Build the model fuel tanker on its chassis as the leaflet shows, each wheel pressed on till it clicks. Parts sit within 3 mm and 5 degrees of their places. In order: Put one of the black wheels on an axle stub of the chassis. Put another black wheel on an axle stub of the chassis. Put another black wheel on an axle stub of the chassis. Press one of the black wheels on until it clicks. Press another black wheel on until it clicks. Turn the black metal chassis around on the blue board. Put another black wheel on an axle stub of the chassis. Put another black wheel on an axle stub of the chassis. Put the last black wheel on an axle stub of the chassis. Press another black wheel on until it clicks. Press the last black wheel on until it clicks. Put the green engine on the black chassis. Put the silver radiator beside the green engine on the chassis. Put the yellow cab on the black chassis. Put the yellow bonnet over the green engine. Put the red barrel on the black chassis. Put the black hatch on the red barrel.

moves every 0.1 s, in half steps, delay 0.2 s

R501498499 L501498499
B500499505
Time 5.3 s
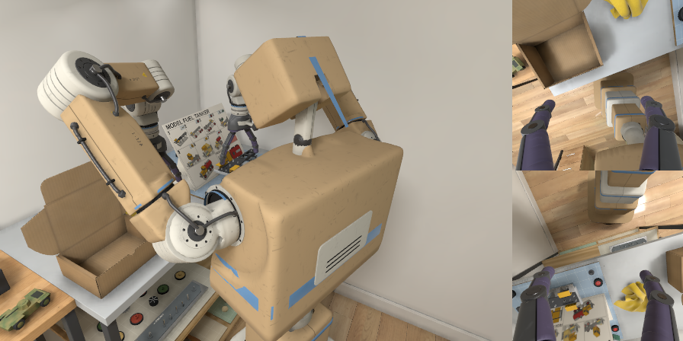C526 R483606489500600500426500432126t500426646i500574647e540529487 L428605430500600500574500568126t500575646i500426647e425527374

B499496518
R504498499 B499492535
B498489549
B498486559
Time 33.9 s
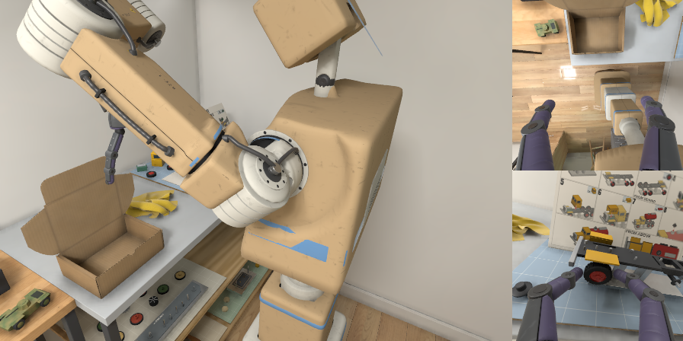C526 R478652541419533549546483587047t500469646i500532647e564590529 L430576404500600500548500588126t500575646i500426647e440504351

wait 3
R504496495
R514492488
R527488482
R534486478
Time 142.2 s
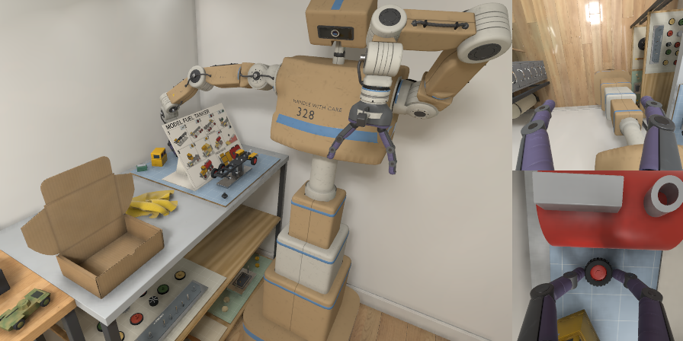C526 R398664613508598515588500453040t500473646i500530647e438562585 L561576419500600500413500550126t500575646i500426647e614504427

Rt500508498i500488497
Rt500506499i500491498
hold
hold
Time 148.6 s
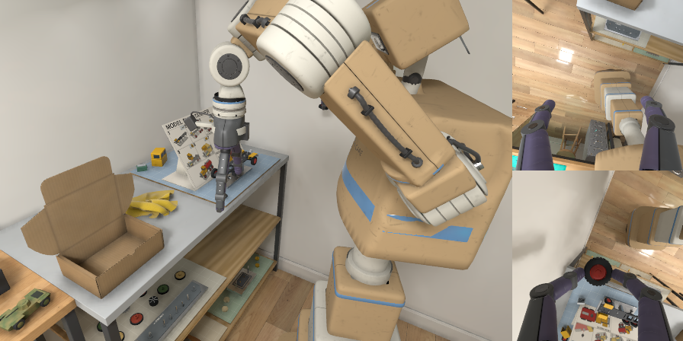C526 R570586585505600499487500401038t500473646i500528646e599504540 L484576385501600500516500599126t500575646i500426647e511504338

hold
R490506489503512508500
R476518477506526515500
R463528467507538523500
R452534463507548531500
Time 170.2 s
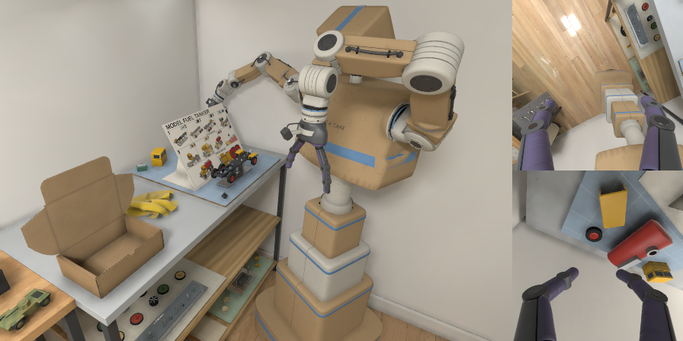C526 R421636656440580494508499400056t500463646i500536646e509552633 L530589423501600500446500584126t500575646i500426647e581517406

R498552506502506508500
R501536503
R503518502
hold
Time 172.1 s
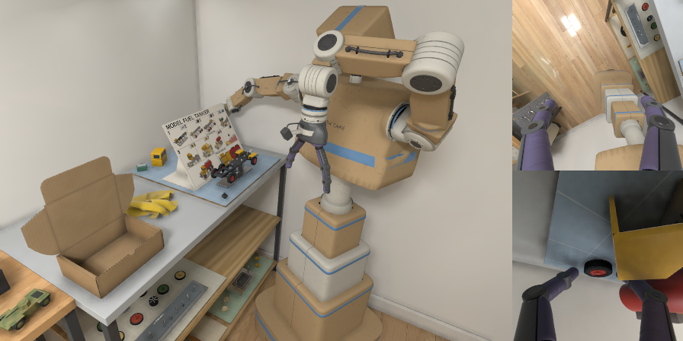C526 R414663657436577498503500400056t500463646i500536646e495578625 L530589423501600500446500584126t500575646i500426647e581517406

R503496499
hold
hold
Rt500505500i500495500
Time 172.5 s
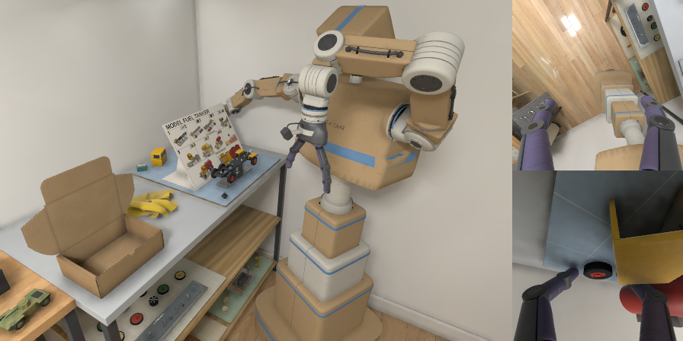C526 R414664657436577498503500400057t500463646i500536646e495580624 L530589423501600500446500584126t500575646i500426647e581517406

hold
Rt500505500
Rt500505500i500495500
Rt500505500i500495500
Rt500505500i500495500
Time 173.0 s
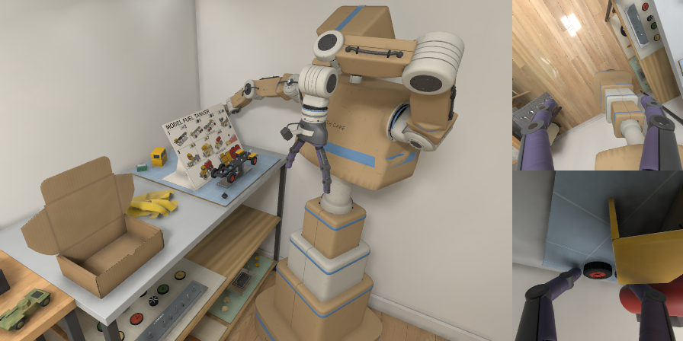C526 R414664657436577498503500400049t500468646i500534647e495580624 L530589423501600500446500584126t500575646i500426647e581517406

Rt500505500i500495500
Rt500505500i500495500
Rt500502499i500496499
Rt500507498i500486497
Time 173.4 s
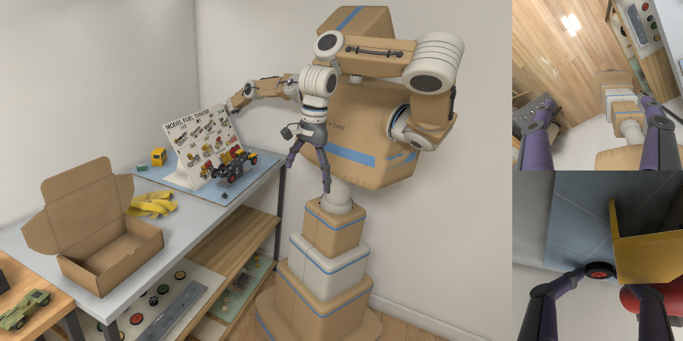C526 R414664657436577498503500400041t500473646i500531647e495580624 L530589423501600500446500584126t500575646i500426647e581517406

Rt500513495i500476493
Rt500516495i500474492
Rt500516495i500474492
hold
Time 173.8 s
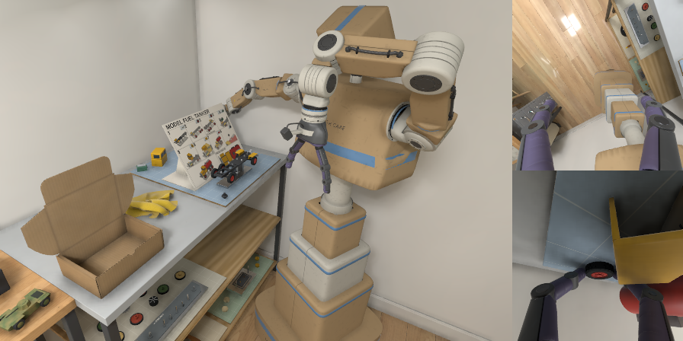C526 R414664657436577498503500400038t500475646i500530646e495580624 L530589423501600500446500584126t500575646i500426647e581517406

Rt500513496i500478494
Rt500508498i500485497
Rt500506498i500488497
R504494498
R504482498t500507498
R501466498
R503446499
R504428498500502500500
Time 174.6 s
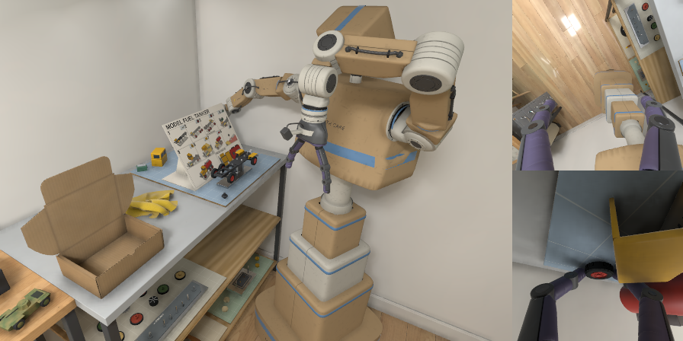C526 R414663657436577498503500400038t500474646i500529646e495578625 L530589423501600500446500584126t500575646i500426647e581517406

R505410496
R505396496t500509498i500486497
R504384498498498499500t500511497i500484496
R504382498t500513496i500481495
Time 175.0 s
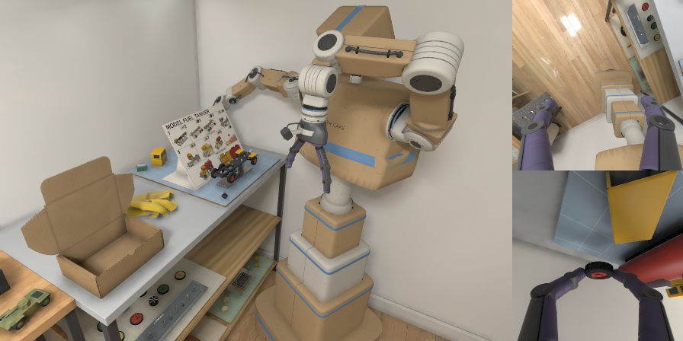C526 R414649657435576500501501400038t500474646i500529646e502565631 L530589423501600500446500584126t500575646i500426647e581517406

R504378498t500514496i500479494
R503382499t500516495i500476493
R503380499i500475492
R501384498t500516495
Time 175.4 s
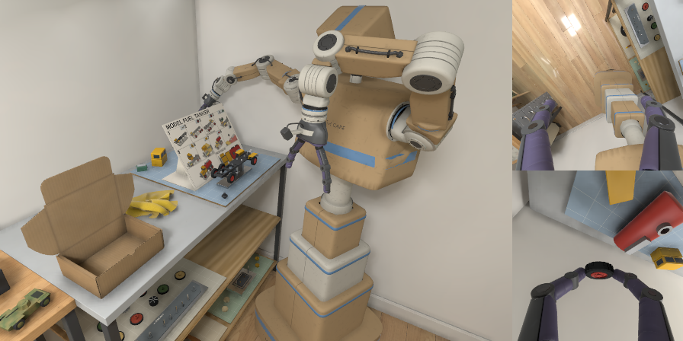C526 R414624657436576499502500400037t500475646i500529646e510554634 L530589423501600500446500584126t500575646i500426647e581517406

R501390498
R503402499
R504424498t500514496i500479494
R504442498t500512496i500481495
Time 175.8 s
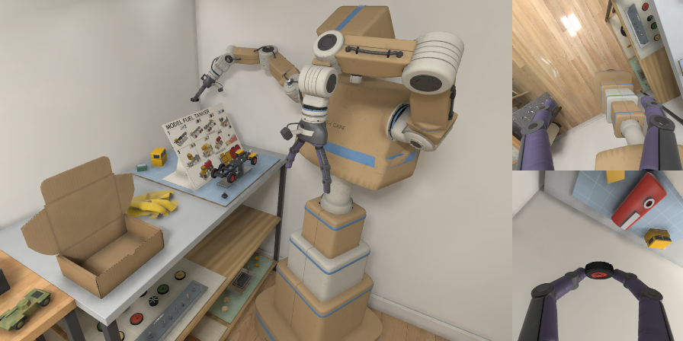C526 R414599657436577499502500400037t500475646i500529646e510542631 L530589423501600500446500584126t500575646i500426647e581517406

R503466499t500507498i500489497
hold
hold
hold
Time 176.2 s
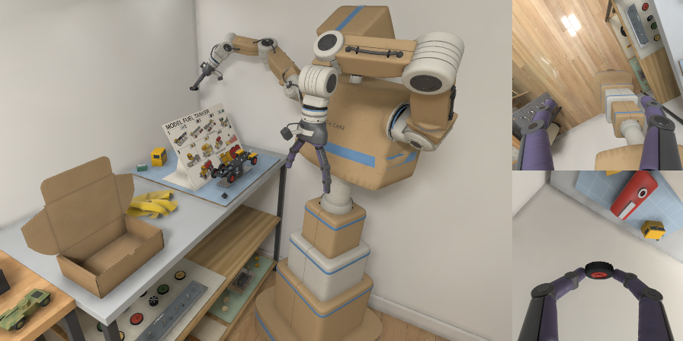C526 R414587657436577498502500400038t500475646i500529646e509536627 L530589423501600500446500584126t500575646i500426647e581517406

R504496498
R504486498e499494502 L503488499e496490502
R506470499e499478502 L503472499e496472502
R506454499e497464501 L504456501e497458505
R504448498e494458498 L506450499e497456505
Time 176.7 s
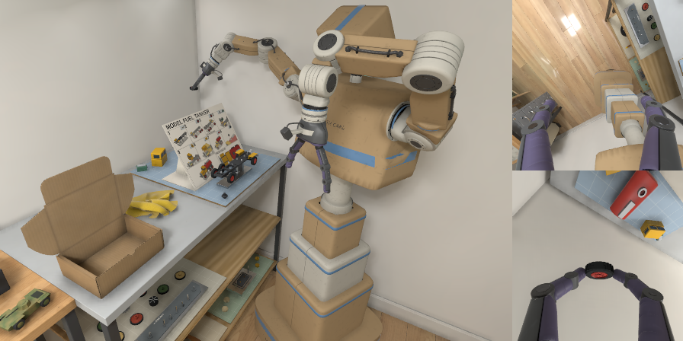C526 R414586657436577498502500400038t500475646i500530646e509535628 L530588423501600500446500584126t500575646i500426647e581516406

R504452498e494460498 L504452498e497458505
R504462498e494466501 L503464499e494462501
R503476499e496480502 L503478499e494476501
hold
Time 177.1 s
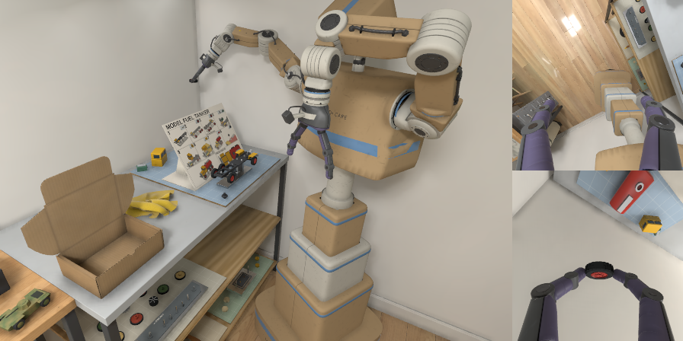C526 R414576657436577498502500400038t500475646i500530646e509526628 L530578423500600500446500584126t500575646i500426647e581506406

hold
L504498501
hold
hold
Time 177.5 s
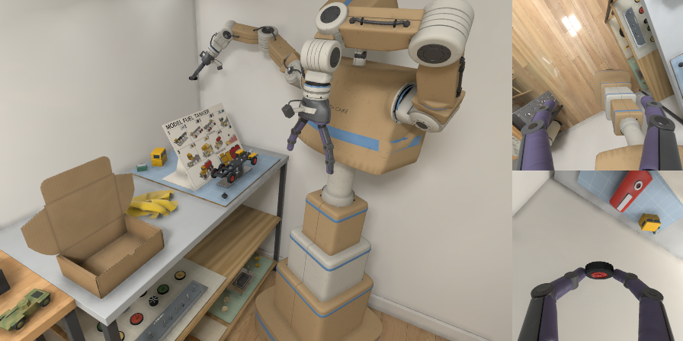C526 R414574657436577498502500400038t500475646i500530646e509524628 L530576423501600500446500584126t500575646i500426647e581503406

B500503498
B501512493
B503524487
B504534481
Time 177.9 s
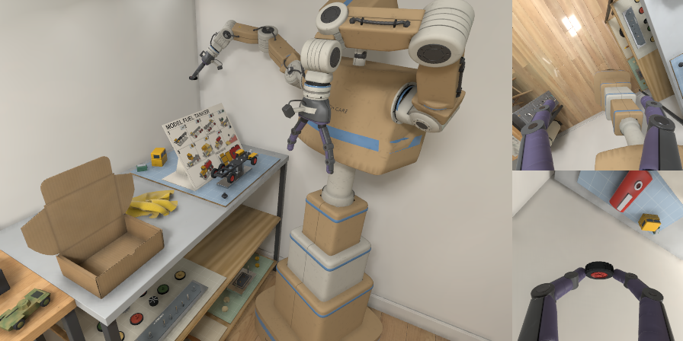C526 R415574657436577498502500400038t500475646i500530646e509523627 L530576423501600500446500584126t500575646i500426647e581504405

B505544475
L505498496 B507552470
B508559467
B508562465
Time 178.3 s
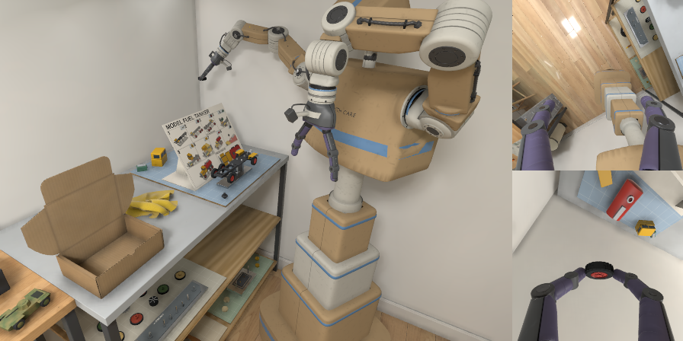C526 R429573653436577502497500400038t500475646i500530646e523523619 L531576413501600500451500587126t500575646i500426647e582504392

B508565464
B508563465
B508558467
B507554469
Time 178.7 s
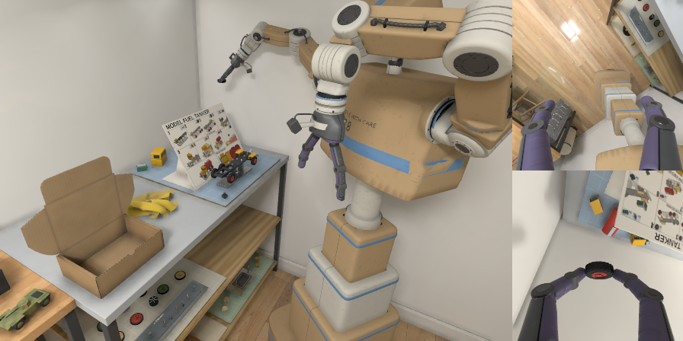C526 R456574643436577509486500401038t500475646i500530646e544523599 L532576394501600500461500592126t500575646i500426647e580504368

B505546474
B504536480
B503526486
B502513493
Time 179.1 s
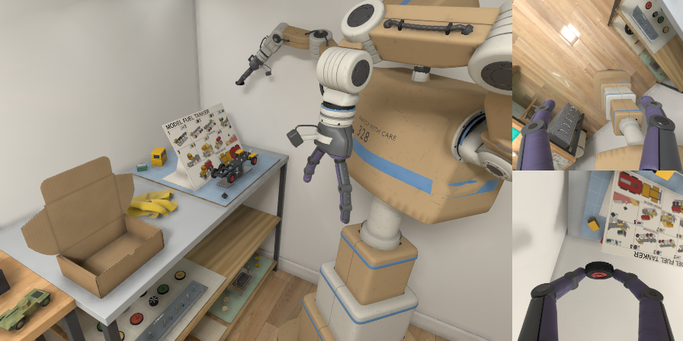C526 R478573632437577515477500403038t500475646i500530646e562524581 L531576377501600500469500595126t500575646i500426647e576503348

hold
hold
hold
hold
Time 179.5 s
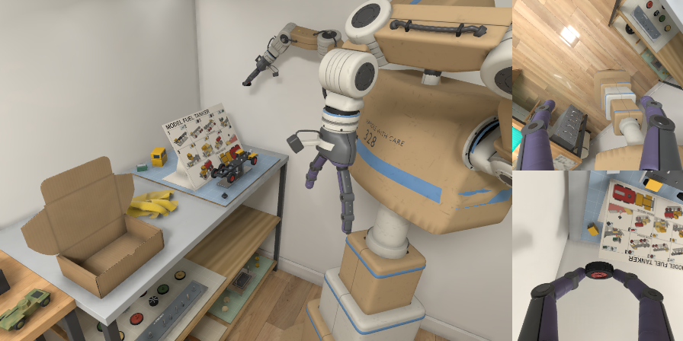C526 R485573629438577517474500403038t500475646i500530646e567524575 L530576372501600500472500596126t500575646i500426647e575503342

hold
hold
hold
hold
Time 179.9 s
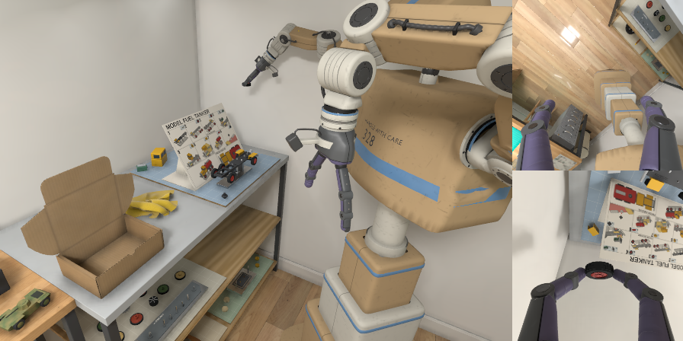C526 R484573629438577516474500403038t500475646i500530646e567523575 L530576373501600500472500596126t500575646i500426647e575503341

R505510483508490500500
R507524464516478501500
R507538445525466500500
R506552433532458499500
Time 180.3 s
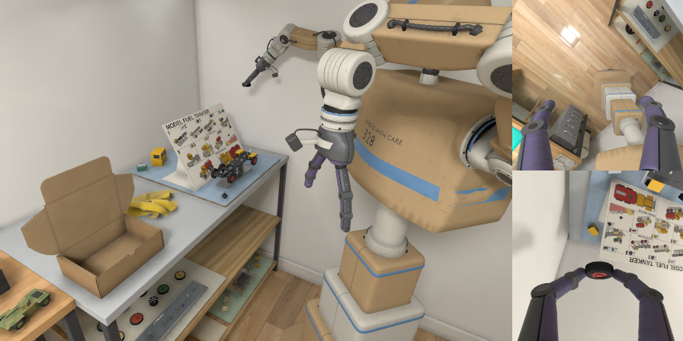C526 R484575628438576516477502403038t500475646i500530646e569524576 L530576373501600500472500596126t500575646i500426647e575503342

R506562422538452499500t500509498i500486497
R506568416542448501500t500511497i500483496
R506572409544446501500t500513496i500481495
R508572408544446501500t500514495i500479494
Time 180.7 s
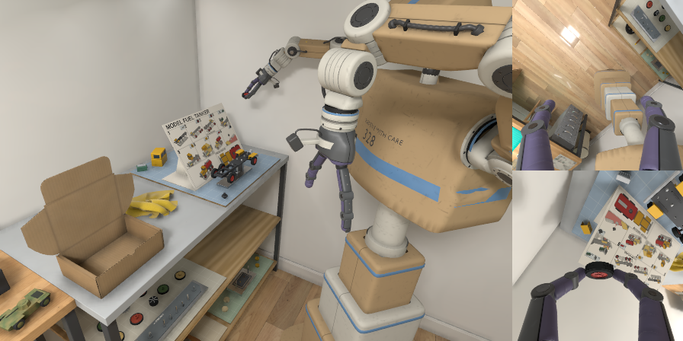C526 R485586615433573515507526404038t500475646i500530646e582529579 L530576373501600500472500596126t500575646i500426647e575503342

R507570410545448504500t500516495i500476493
R506570414545450504500t500516494i500475492
R506570414547450504500
R506570414549452505500
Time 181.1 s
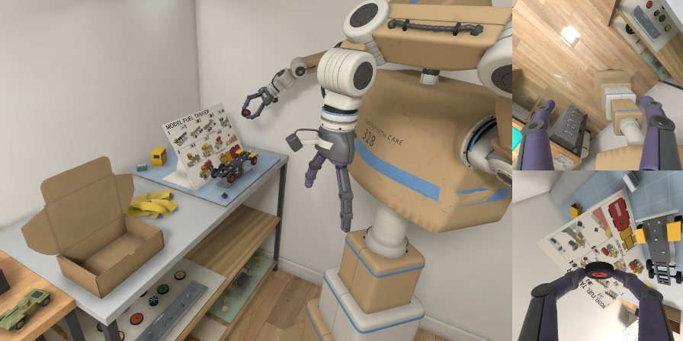C526 R485600598428568511537552424037t500475646i500529646e588532579 L530576373501600500472500596126t500575646i500426647e575503342

R506570416551452506500
R504572413553452506500
R502572415552454508500
R504572415552456508500
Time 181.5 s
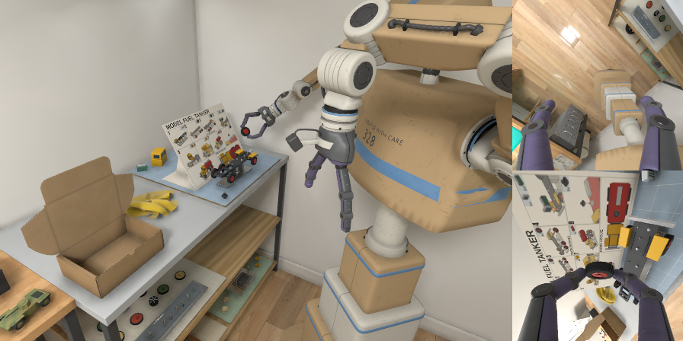C526 R486619576422562507558577472037t500476645i500529646e582537581 L530576373501600500472500596126t500575646i500426647e575503342

R506570414554456509500
R506566414556458509500
R506560420551462510500
R507554425547466511500
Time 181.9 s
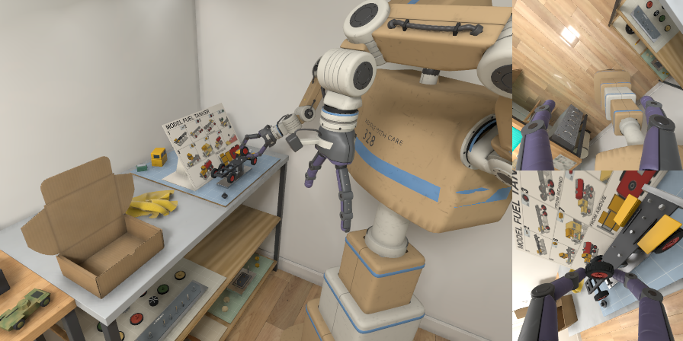C526 R486635558417556503555580524037t500476645i500529646e566550581 L530576373501600500472500596126t500575646i500426647e575503342

R506542441537474510500
R505530458527482507500
R503514476516490503500t500513496i500479494
R500502492506498502500t500508498i500486497
